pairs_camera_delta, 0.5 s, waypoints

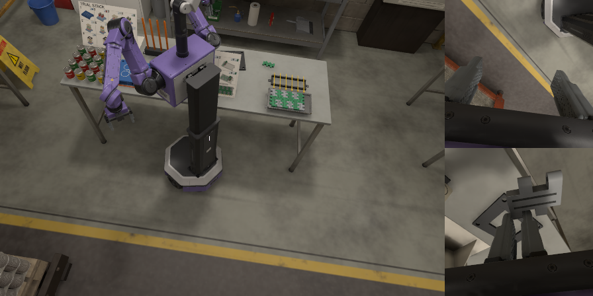R -89 -974 2027, 12 59 80, 51 -73 46, 13. L -497 -122 1387, -7 51 86, 86 -41 31, 94. Base. Camera 1525, 7 -50 -86

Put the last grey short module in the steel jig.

R: position x=+2 y=+1 z=-2 rotation rx=+0.2 ry=+0.0 rz=+0.0 grip=-13 | L: position x=+2 y=+2 z=-1 rotation rx=+0.2 ry=-0.1 rz=+0.1 | base forward=-1 left=+0 turn_left=-6.9
